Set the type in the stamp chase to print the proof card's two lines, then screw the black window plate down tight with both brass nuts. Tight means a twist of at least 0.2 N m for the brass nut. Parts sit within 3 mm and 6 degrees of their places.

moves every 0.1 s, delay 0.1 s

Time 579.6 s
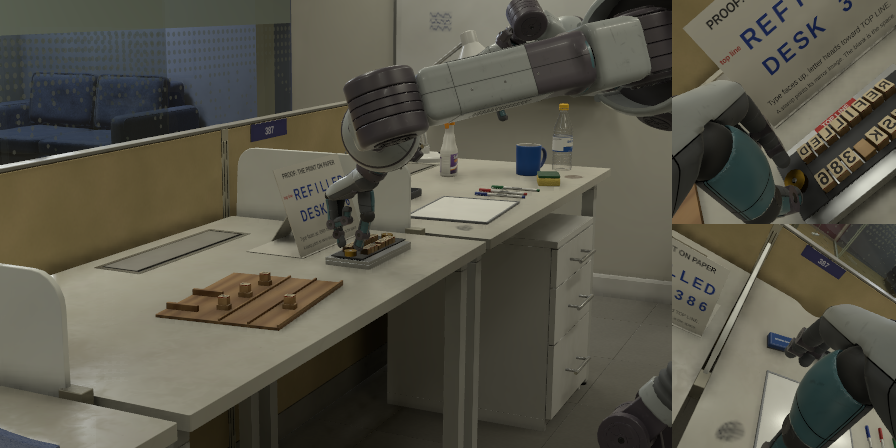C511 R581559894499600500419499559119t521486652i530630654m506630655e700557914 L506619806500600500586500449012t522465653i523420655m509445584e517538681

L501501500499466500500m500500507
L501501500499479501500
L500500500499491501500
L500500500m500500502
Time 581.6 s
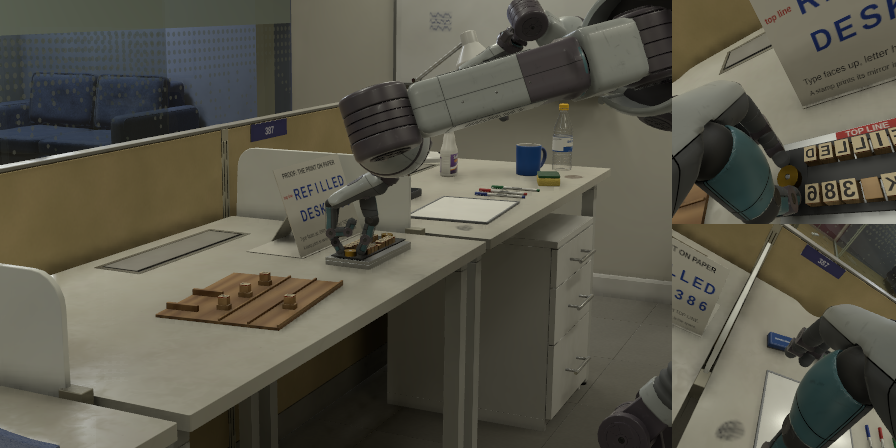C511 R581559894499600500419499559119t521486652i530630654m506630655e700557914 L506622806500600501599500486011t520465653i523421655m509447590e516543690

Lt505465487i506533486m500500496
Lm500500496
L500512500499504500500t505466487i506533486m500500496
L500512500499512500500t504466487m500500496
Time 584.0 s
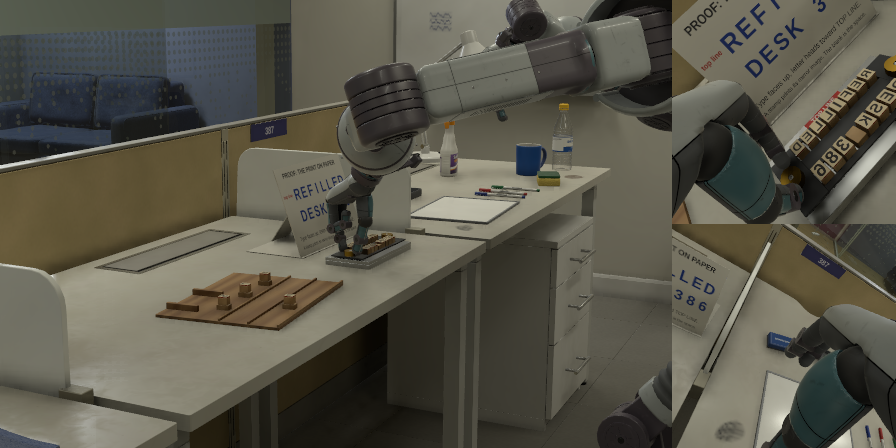C511 R581559894499600500419499559119t521486652i530630654m506630655e699557914 L506620806500600500569500428009t524463652i524423654m509445578e518534675

L502497500500473500500i500498501m500500507
L501500500500463500500t498501501i499497501m500501510
L501501500500461500500e494517534
L501501500499466501500m499499505
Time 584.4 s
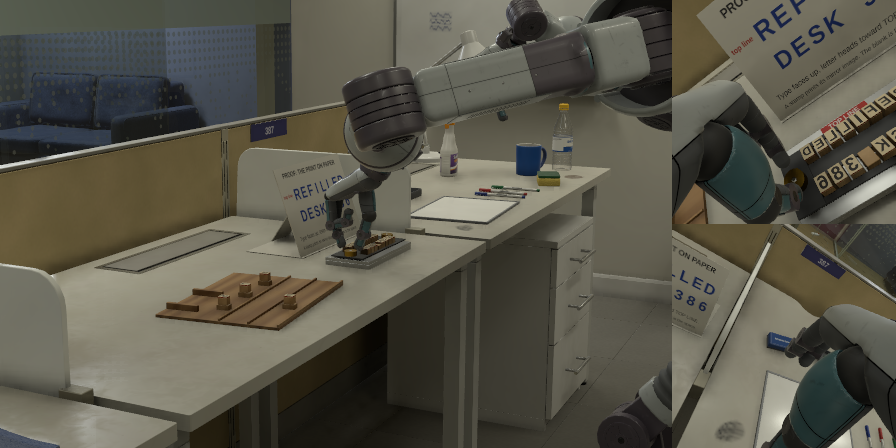C511 R581559894499600500419499559119t521486652i530630654m506630655e699557914 L506619806501600501592500462011t523464653i523420655m509446587e517539684

L501500500499479501500t499501500m499500503
L501501500499491501500m500500503
hold
Lm500500502
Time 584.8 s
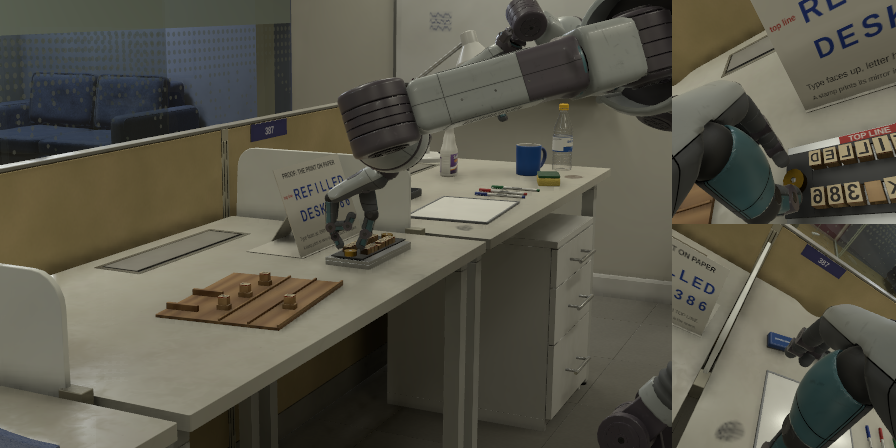C511 R581559894499600500419499559119t521486652i530630654m506630655e700557914 L506619806500600501599500486012t522465653i523420655m509446591e516542689

hold
L500502500
L500506500
L500509500e500501503
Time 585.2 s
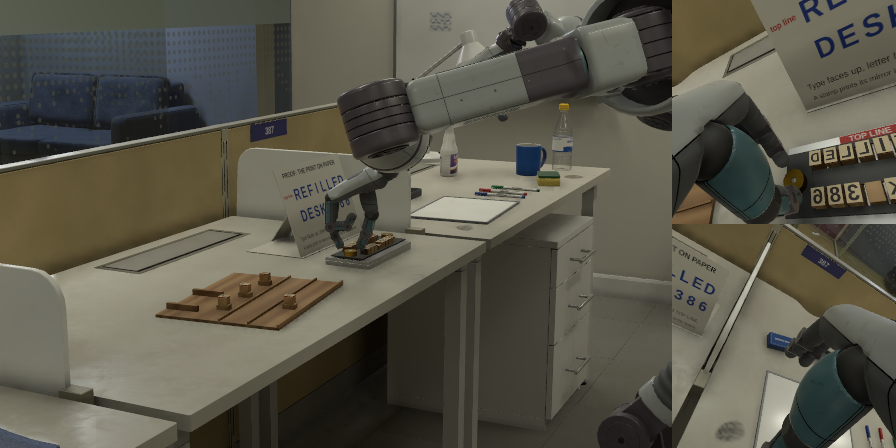C511 R581559894499600500419499559119t521486652i530630654m506630655e700557914 L506620806499600500599501486012t521465653i523420655m508446592e516542689

L500510500
L500510500
L500512500
L500513499
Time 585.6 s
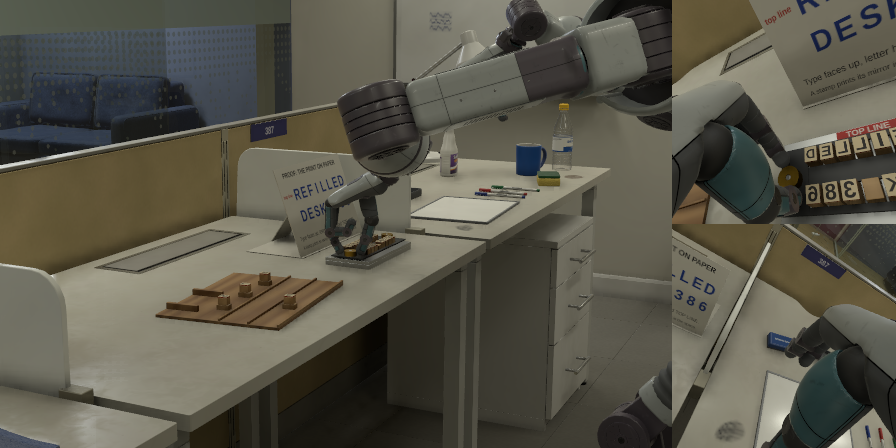C511 R581559894499600500419499559119t521486652i530630654m506630655e700557914 L506622806499600500599501486012t521465653i523419655m508446592e516543690

Lt500499501i500499500
hold
hold
Lt501500501
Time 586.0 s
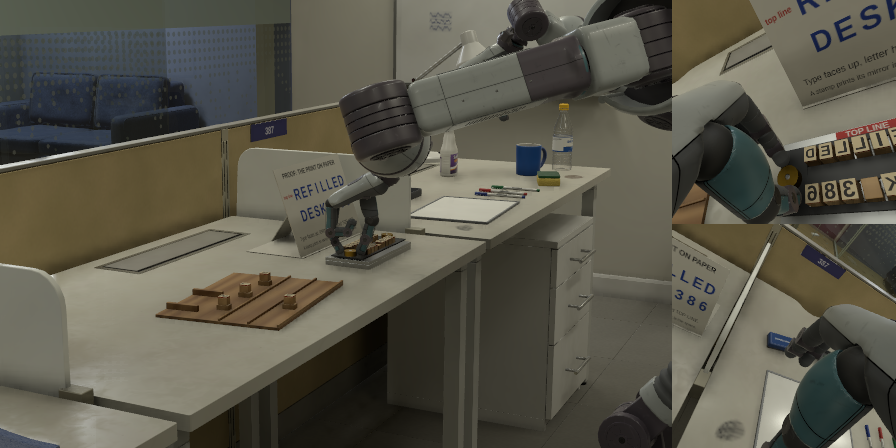C511 R581559894499600500419499559119t521486652i530630654m506630655e700557914 L507622806500600501599500486012t521464653i523419655m508446593e516543690

L499513499499500500500i500502500
Lt501501500i501505500
hold
Li501506500
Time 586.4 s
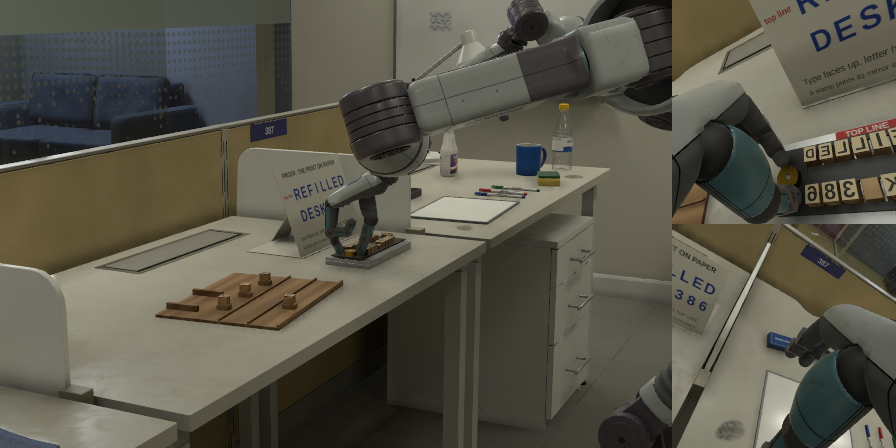C511 R581559894499600500419499559119t521486652i530630654m506630655e700557914 L506622806500600501599500486012t521465653i523420655m508446593e516543690

Li501506500
Li501506500
Li501508499
Li501509499
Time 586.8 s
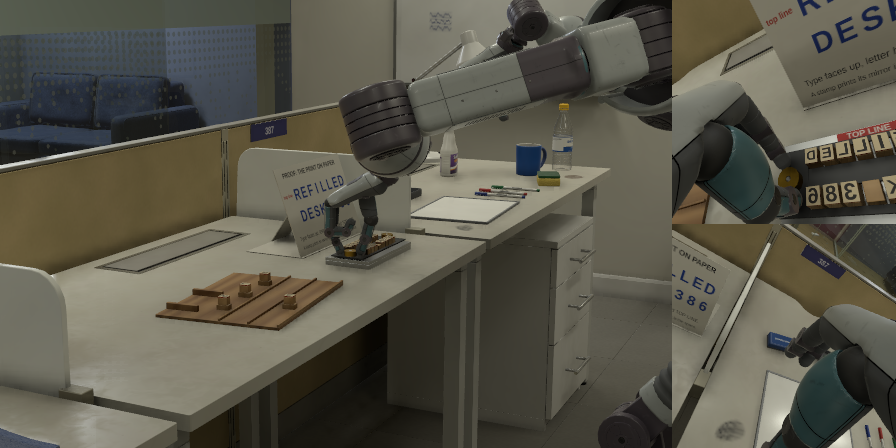C511 R581559894499600500419499559119t521486652i530630654m506630655e700557914 L506622806499600501599501486012t521467653i523422656m508446593e516543690

Li501509499
L502514499i501510499
Lt501492499i502512497
Lt502478494i504525490m500500497
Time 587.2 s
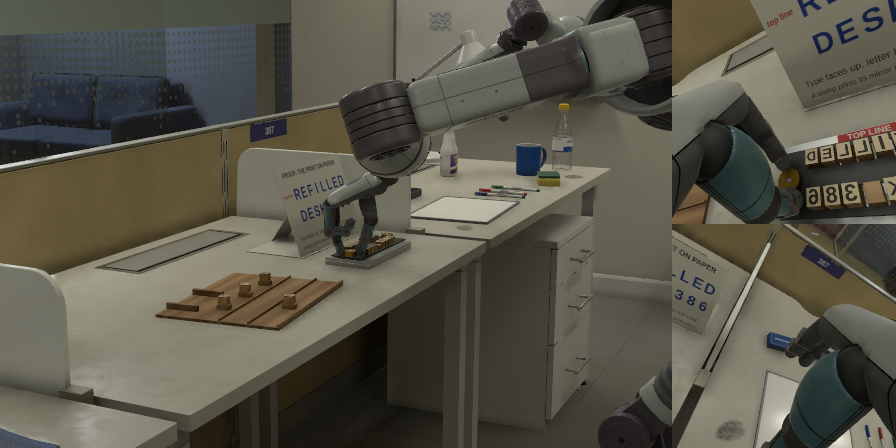C511 R581559894499600500419499559119t521486652i530630654m506630655e700557914 L506622806498600501599502486012t521468654i523425657m508446593e516543690

Lt504465488i507537483m500501496
Lt505462485i508540480
L502514499499502498500t504462486m500500496
L502514499499508498500m500500496
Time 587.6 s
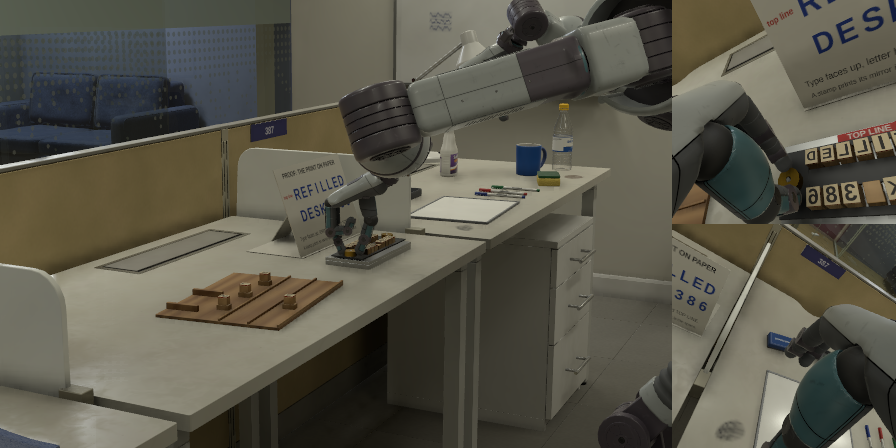C511 R581559894499600500419499559119t521486652i530630654m506630655e700557914 L506622806498600501599502486008t521465653i524426656m508446588e516543690

L501514499498515498500m500500496
L501514499498519499500m500500496e502494485
L501514499499521499500e503494484
L501514498499521498500m500500496e503493483
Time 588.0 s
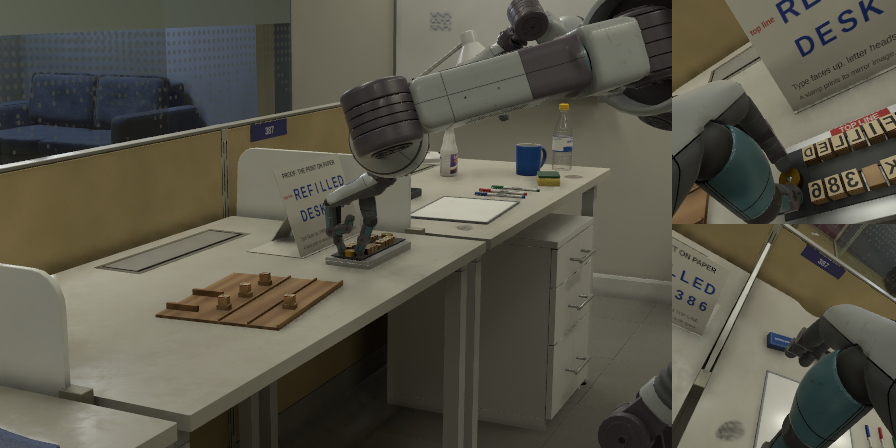C511 R581559894499600500419499559119t521486652i530630654m506630655e700557914 L506622806498600500593502464008t523465653i524427656m508446583e517540685

L501513498499521498500
L501513499499520499500m500499497
L501513499499520499500
L501513499499521498500
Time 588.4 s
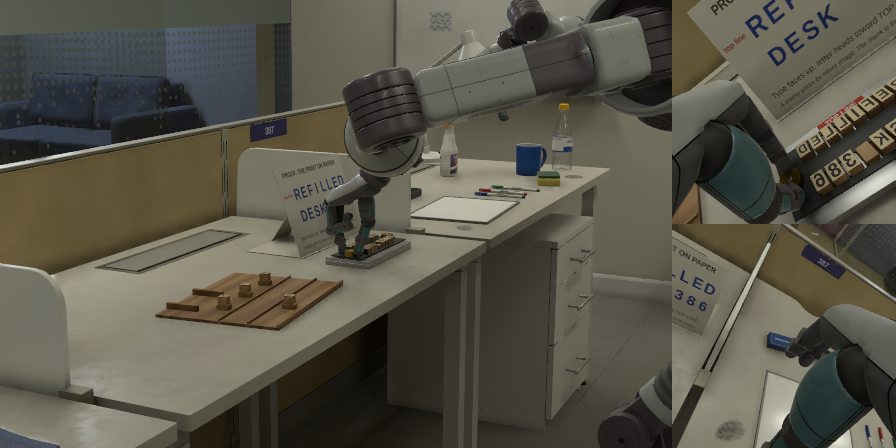C511 R581559894499600500419499559119t521486652i530630654m506630655e700557914 L505622806498600500581501441009t525465653i524427656m509445580e518537679

L501513499499520498500t501462486m500499499
L502513500500514499500
hold
hold
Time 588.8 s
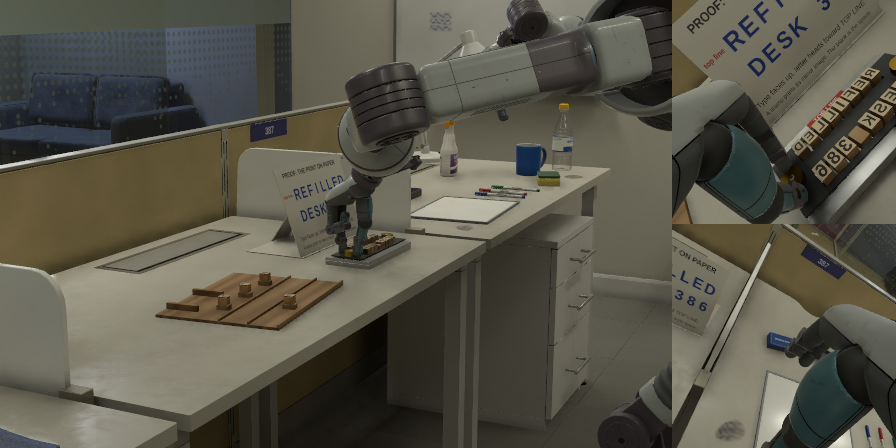C511 R581559894499600500419499559119t521486652i530630654m506630655e700557914 L505622806499600501569501428009t528465653i524427656m509444579e519535675

hold
L502511500t499480495i504521493
L502509500t500499500i500501500
L502506500499501499500t500501500i500499500e499497502
L502502500
L502498500t500501500i500500499
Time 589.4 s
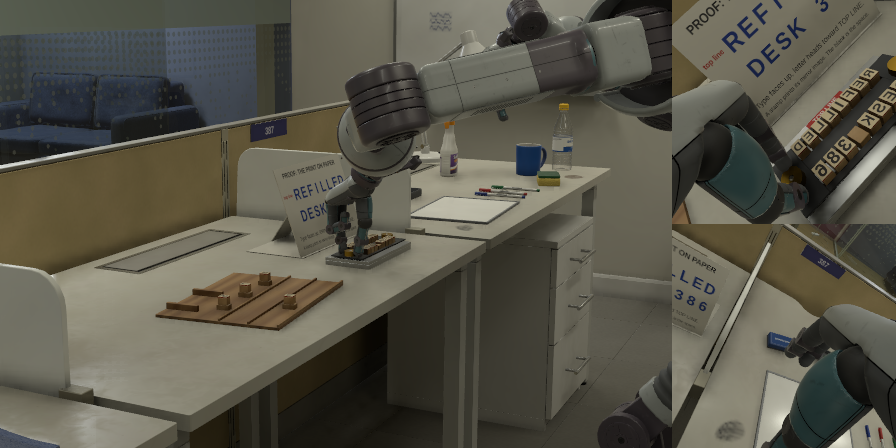C511 R581559894499600500419499559119t521486652i530630654m506630655e700557914 L505622806499600501569501427012t528467654i523424656m509444579e518533675

L502493500499499500500i500500499
L502491500500493500500t500505500i500497499m500500501
L503493500500485500500t496503500i499493499m500499504
L503498500500473500500t495500500i499494500m500502508e495509518
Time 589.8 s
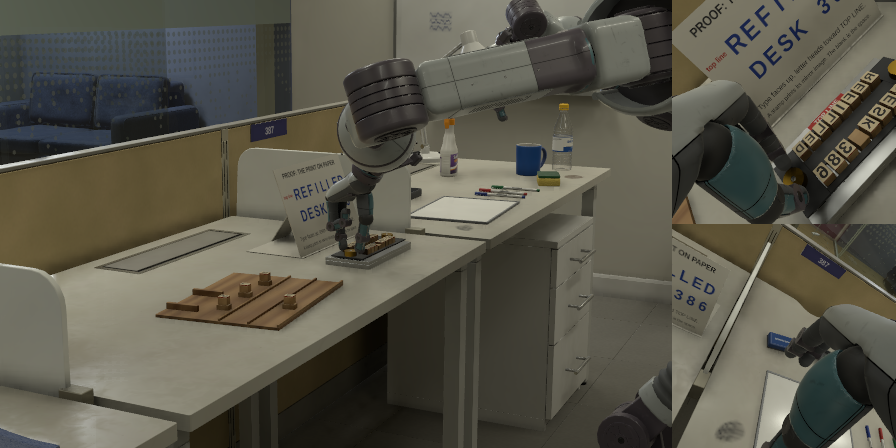C511 R581559894499600500419499559119t521486652i530630654m506630655e700557914 L506619806500600500573500432016t528469654i523422655m509444579e518534676

L502501500500463500500t495497500i500498500m500501505
L500501501500461500500t497496500m500501508
L501500501500465500500t498496500m500500507e494513533
L501501500499478500500
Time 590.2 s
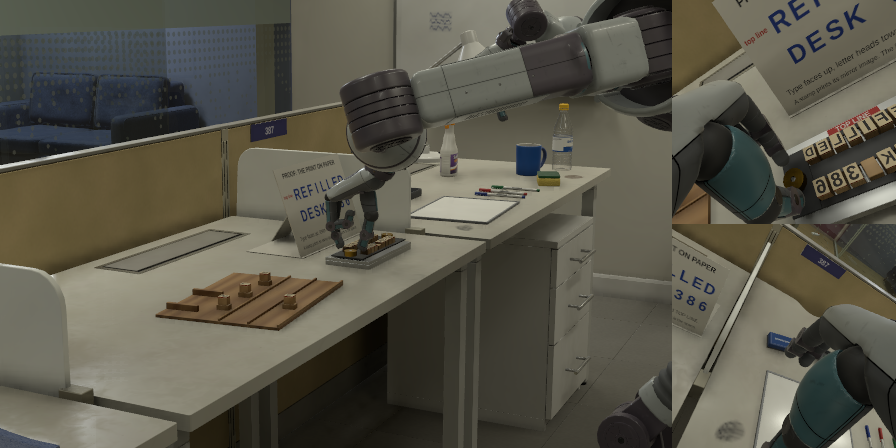C511 R581559894499600500419499559119t521486652i530630654m506630655e699557914 L506619806500600501596500473015t522467654i523418655m509446588e516539687

hold
Lm500500501
L500500500
hold
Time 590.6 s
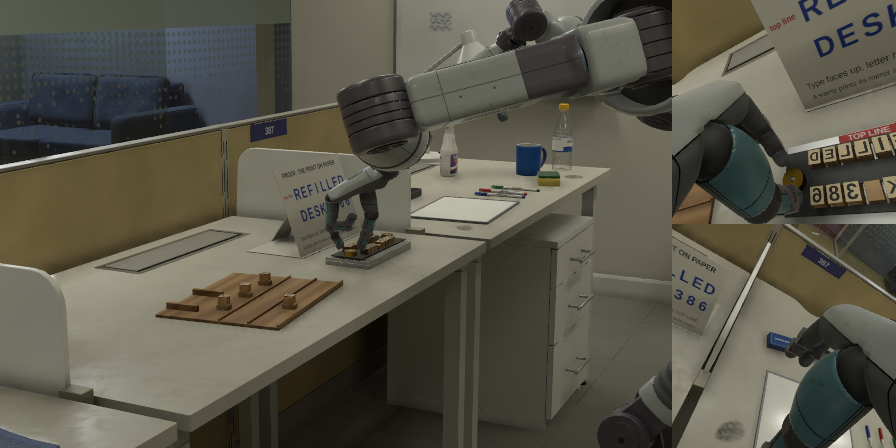C511 R581559894499600500419499559119t521486652i530630654m506630655e700557914 L507619806500600500599500486012t522465654i523419655m509446592e515540690

L500502500
L500506500
L500509500
L500510500
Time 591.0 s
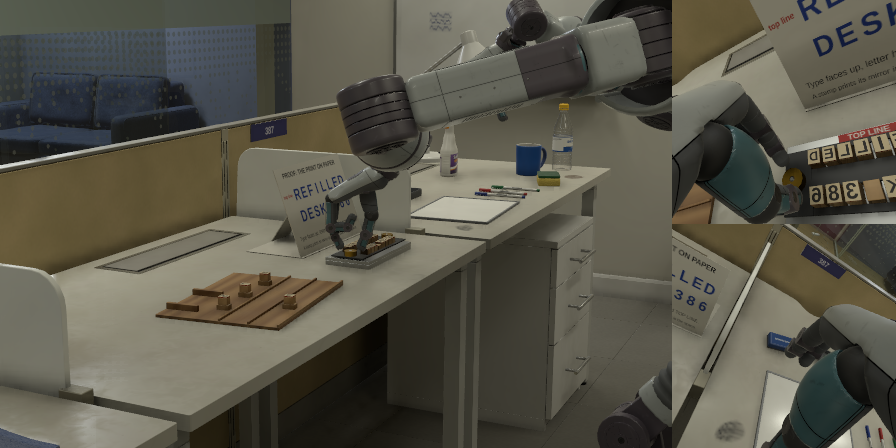C511 R581559894499600500419499559119t521486652i530630654m506630655e700557914 L507621806500600500599500486012t522465654i523419655m509446592e515541690

L500510500
L500512499
L500513499
hold
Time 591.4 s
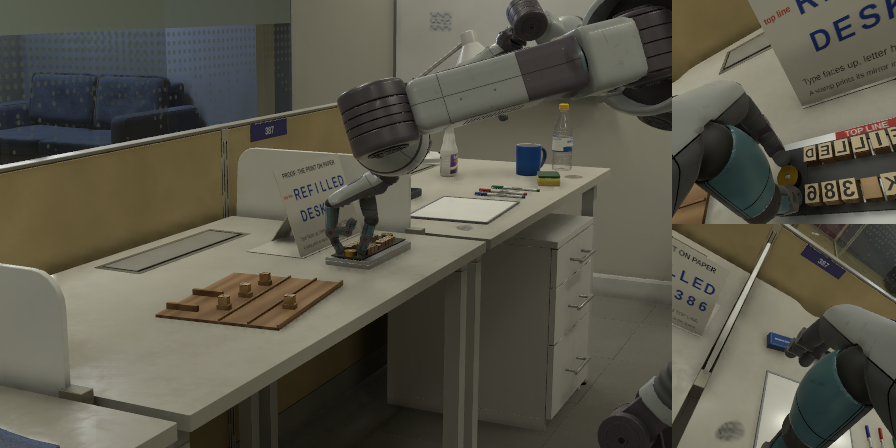C511 R581559894499600500419499559119t521486652i530630654m506630655e700557914 L507622806500600500599500486012t521465653i523418655m509446593e516542690

L500514499i500501500
Lt501500500
hold
Lt501498500i500503500
Lt501495500i501505500
Li501506500
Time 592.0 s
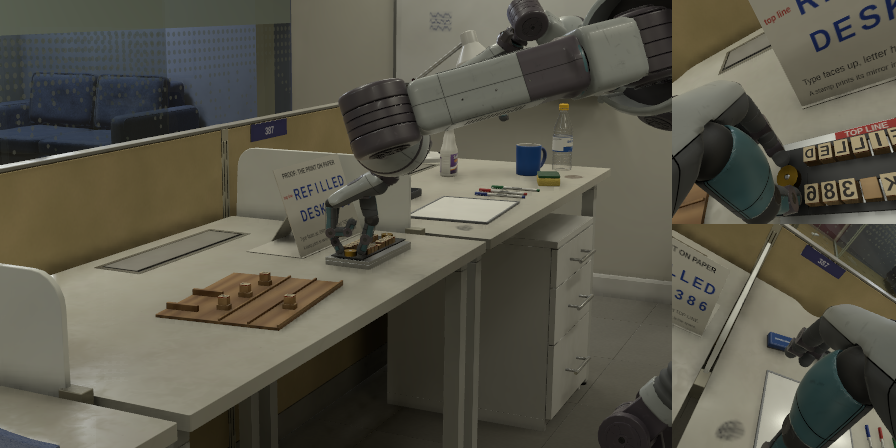C511 R581559894499600500419499559119t521486652i530630654m506630655e700557914 L507622806500600501599500486012t521465654i523419655m509446593e516542690

Lt501494500i501507500
Lt501493499i501508499
Lt501497499i501509499
Lt501490498i502511497
Lt503477493i504524492m500500497
L501514498t505463487i507535485m500501496
Lt505461484i507538482
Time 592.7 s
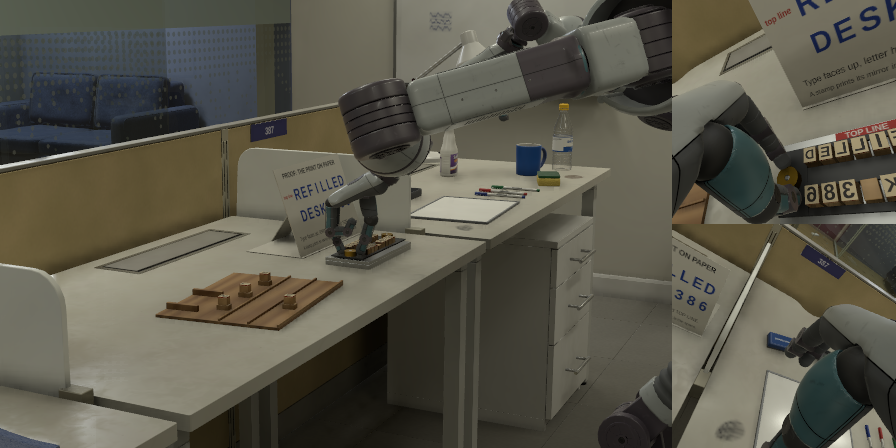C511 R581559894499600500419499559119t521486652i530630654m506630655e700557914 L506622806499600501599501486008t520463653i523423655m509446591e516542690

L501514498499501500500m500500496
L500513498499507500500m500500496
L500513498499515499500m500500496e502495488
L499513498498519499500t505463485m500500496
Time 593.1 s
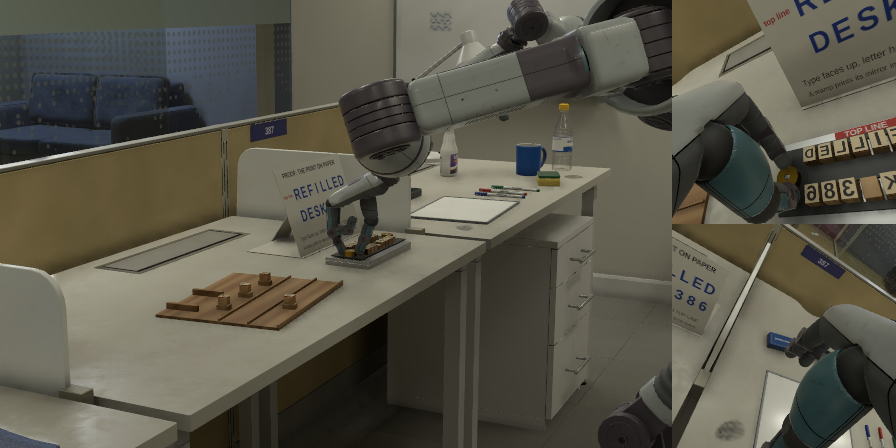C511 R581559894499600500419499559119t521486652i530630654m506630655e700557914 L506622806499600501598501480006t521462653i525424655m509446586e516541688

L499513498499520499500
L499513498499520499500m500500496
L499513499499520499500
L499513499499520499500t501463485m500499497e503494486
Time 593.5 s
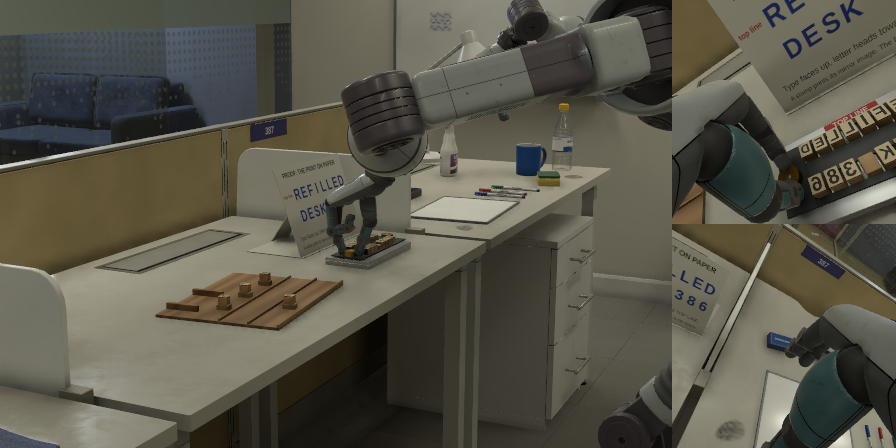C511 R581559894499600500419499559119t521486652i530630654m506630655e700557914 L506622806499600500589501455006t526462653i524424655m509446581e517538681

L499513499499520499500e502492487
L499513499500520499500
L500512500500519499500
L500512500499513499500
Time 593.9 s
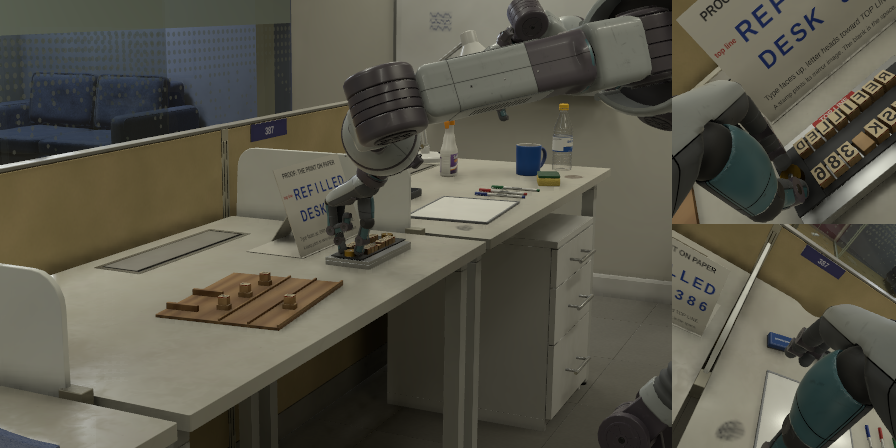C511 R581559894499600500419499559119t521486652i530630654m506630655e700557914 L506622806499600501574501433006t531462653i524425655m509445579e518534676

L501512500
hold
hold
hold
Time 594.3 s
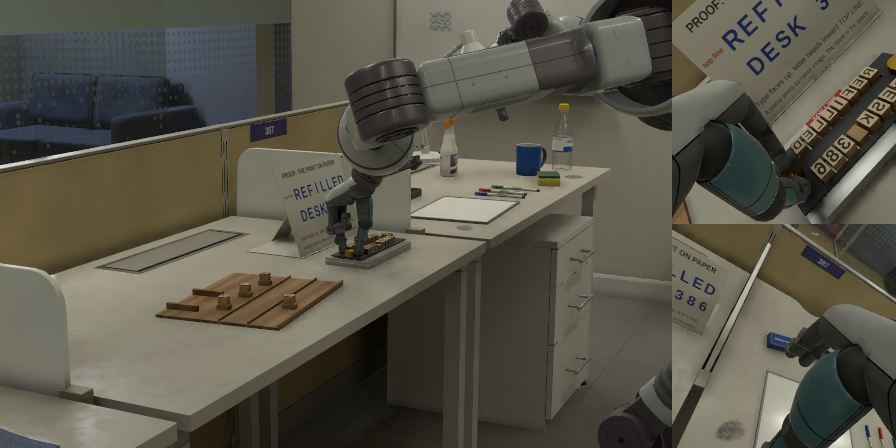C511 R581559894499600500419499559119t521486652i530630654m506630655e700557914 L506622806500600501569501428006t533461653i524425655m509445579e518533676

L501511500t496481494i503519493
L502509500t500501500i500501500
L502505500i500499500
L502501500
L502497500t499501500i500499500
L501492501500500500500
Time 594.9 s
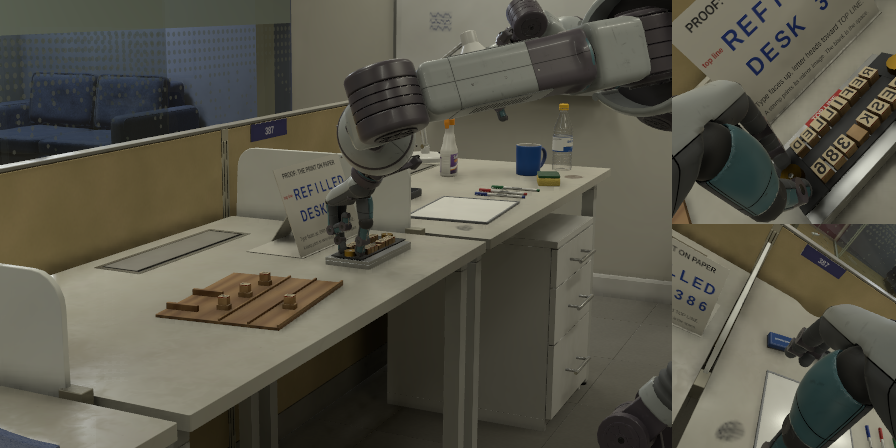C511 R581559894499600500419499559119t521486652i530630654m506630655e700557914 L506622806500600500569500427009t534463653i523422655m509445579e518533675

L501491501500493500500t499503500i500499500
L501493501500484500500t499502500i500498499m500500501e497501510
L502498501500472500500t494501500m500499505e494506520
L501499501500464500500t492500500i500498500m500501505
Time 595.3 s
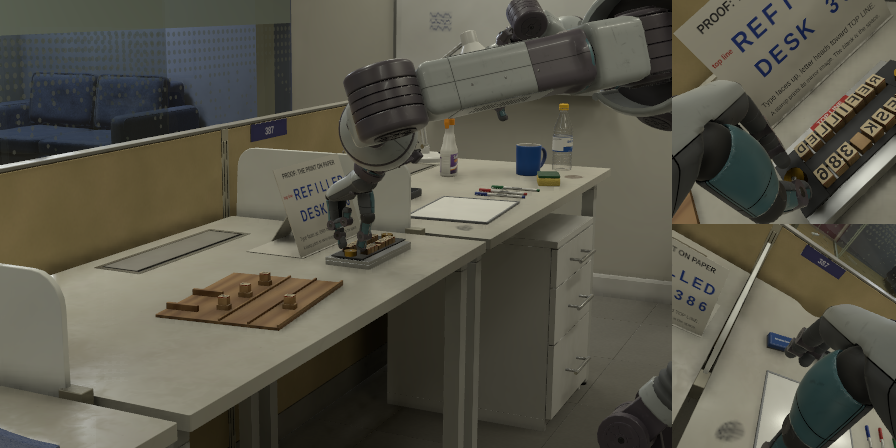C511 R581559894499600500419499559119t521486652i530630654m506630655e700557914 L506619806500600500579500438012t532465653i523421655m509445580e517534679

L501502500500461500500t492500500m500501509
L501501500499465501500t494500500
L501501500499478501500m500500506e496508524
Lt498500500
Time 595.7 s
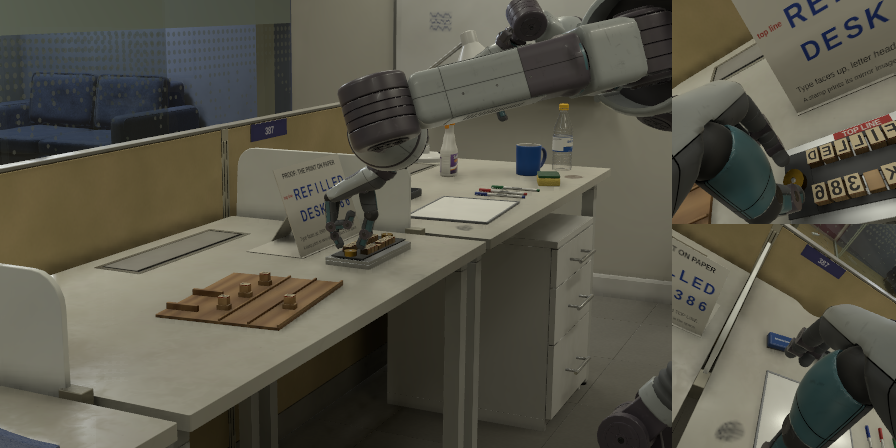C511 R581559894499600500419499559119t521486652i530630654m506630655e699557914 L507619806500600501599500483012t523465653i523419655m509446589e515540689

Lm500500503
hold
L500500500
L500497500m500499501
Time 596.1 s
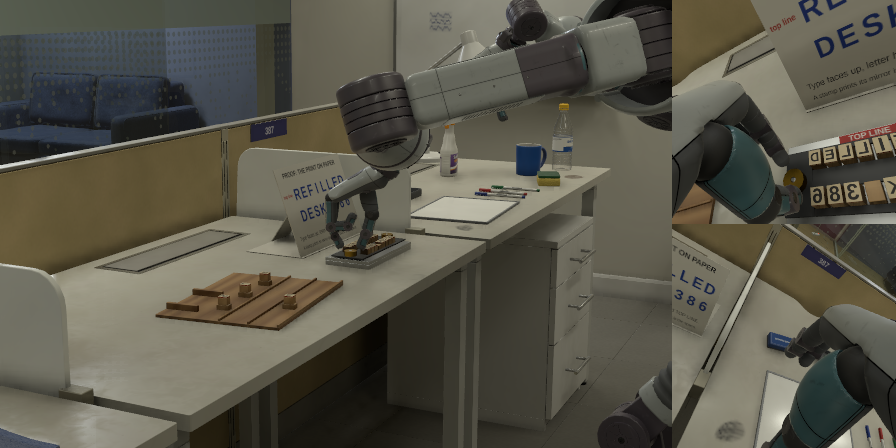C511 R581559894499600500419499559119t521486652i530630654m506630655e700557914 L506619806500600500599500486012t522465653i523419655m509446592e515539690

L500492500
L502488504
L506486511
L512488523
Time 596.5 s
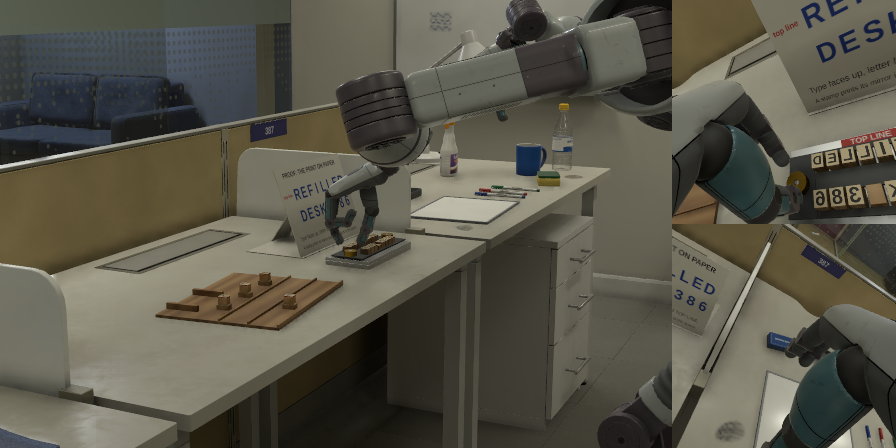C511 R581559894499600500419499559119t521486652i530630654m506630655e700557914 L507616807500600500599500486013t522465653i523419655m509445593e514538692

L518492536e493502539
L525497548e493504553
L529500555e497510563
L530503556e501512563
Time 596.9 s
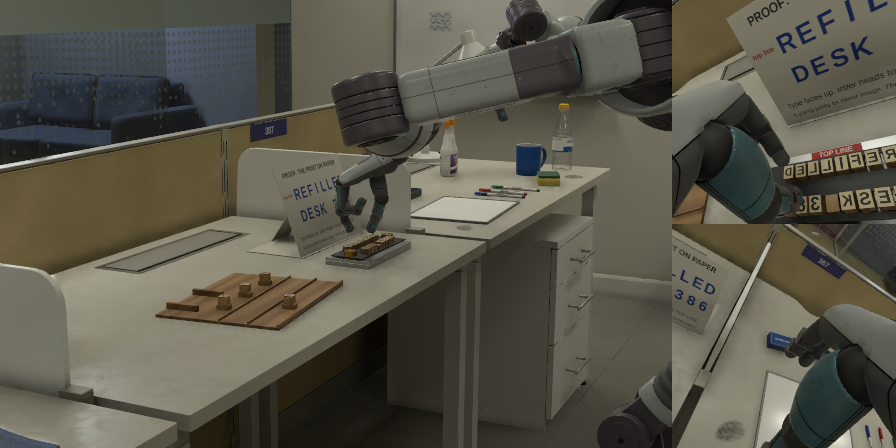C511 R581559894499600500419499559119t521486652i530630654m506630655e699557914 L515613822500600500599500486013t522465653i523419655m509445593e512540711

L528506553e504512560
L524508545e506511551
L519511535e507511540
L512512523e506509526
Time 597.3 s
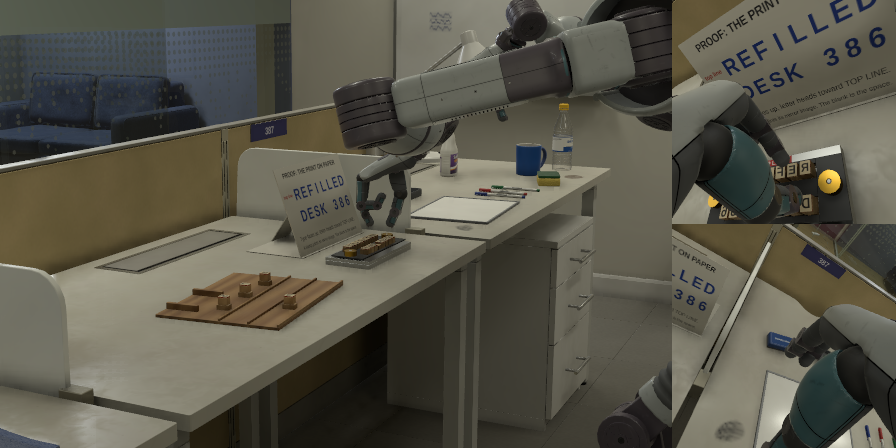C511 R581559894499600500419499559119t521486652i530630654m506630655e699557914 L525615842500600499599500486013t522465653i523419655m509445593e514545732

L506512512
L502509504
hold
hold
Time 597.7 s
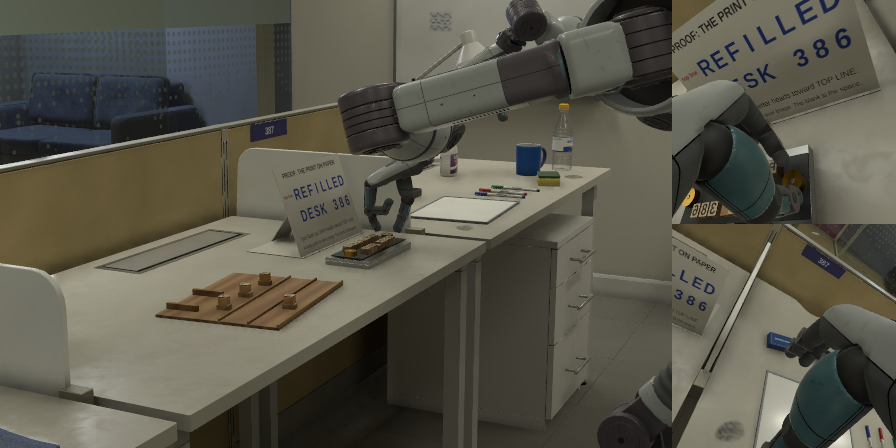C511 R581559894499600500419499559119t521486652i530630654m506630655e699557914 L528619847499600499599500486013t522465653i523419655m509445593e515547736

hold
L500502499
L499503498500500499500
L499505498
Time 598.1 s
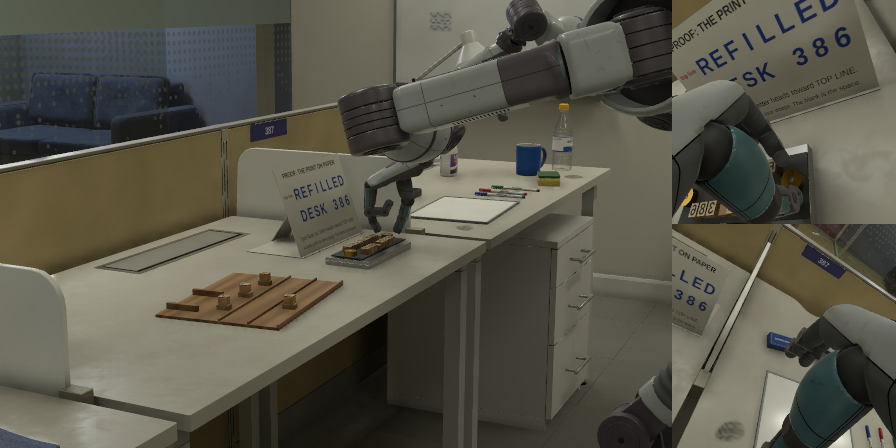C511 R581559894499600500419499559119t521486652i530630654m506630655e700557914 L528620847500600500599500486013t522465653i523419655m509445593e515547735

L499506499
L500509499
L500509500
L500510500
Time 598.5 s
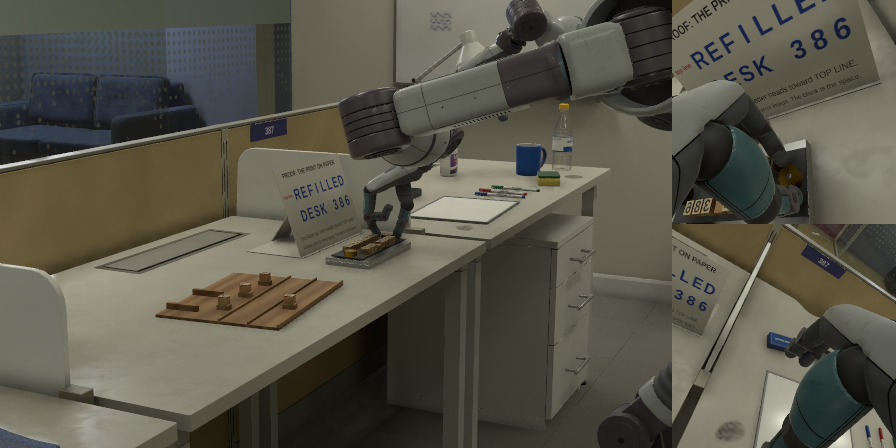C511 R581559894499600500419499559119t521486652i530630654m506630655e700557914 L527622846500600500599500486012t522465653i523419655m509445593e516549735

L500514500500500500500
L500515500
hold
Lt500496499i500504499m500500498
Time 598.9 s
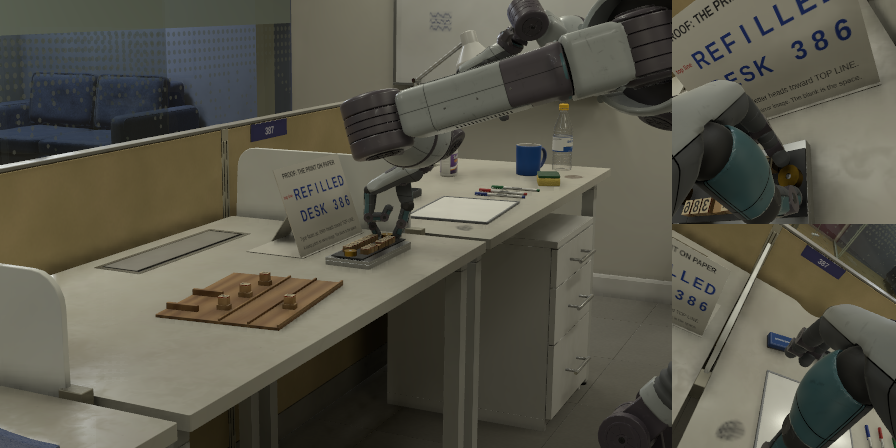C511 R581559893499600500419499559119t521486652i530630654m506630655e700557914 L528622846500600501599500486012t521465653i523419655m509445593e516550735

Lt501493499i501507499m500501496
Lt501490498i502510498
Lt502480495i503518495m500500496
Lt504470490i505528489m500500496
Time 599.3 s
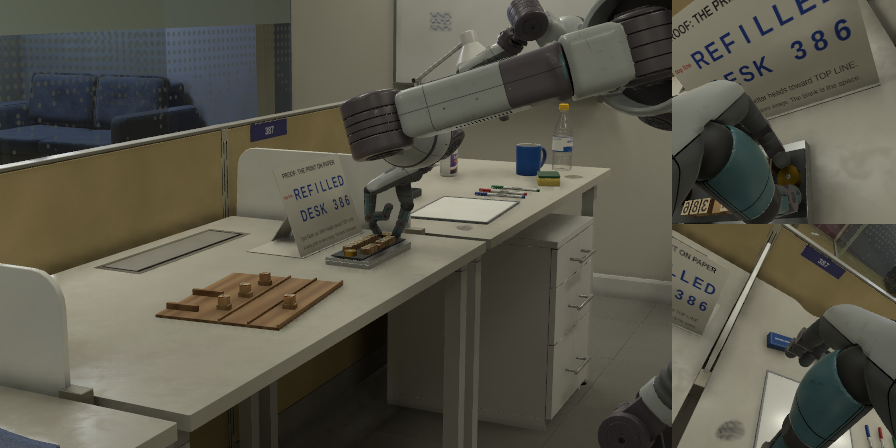C511 R581559894499600500419499559119t521486652i530630654m506630655e700557914 L528622846500600501599500486008t521463652i524422654m509446589e516550735

L500514499499504500500t505467487i506531486m500500496e500500498
L499514499499510500500t505466487i506532486m500500496e498497492
L499514499499515500500t504467487m500500496e497496488
L499514499499518500500m500500496e497496485
